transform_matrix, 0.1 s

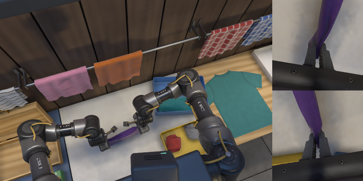R 381 -96 126, 5 8 -100, 99 8 6, 9. L 365 109 126, 7 -9 -99, -99 -8 -6, 9. Camera 110 24 1284, 39 -14 -91, -33 -94 0
right matrix: -0.088 0.995 0.054 0.381 0.994 0.083 0.077 -0.096 0.072 0.060 -0.996 0.126; gripper: 0.009
left matrix: 0.073 -0.995 0.072 0.365 -0.993 -0.079 -0.087 0.109 0.092 -0.065 -0.994 0.126; gripper: 0.009

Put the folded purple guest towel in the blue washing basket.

right matrix: -0.123 0.990 0.069 0.413 0.990 0.117 0.078 -0.097 0.069 0.078 -0.995 0.166; gripper: 0.005
left matrix: 0.115 -0.989 0.092 0.388 -0.988 -0.123 -0.089 0.107 0.099 -0.081 -0.992 0.166; gripper: 0.004
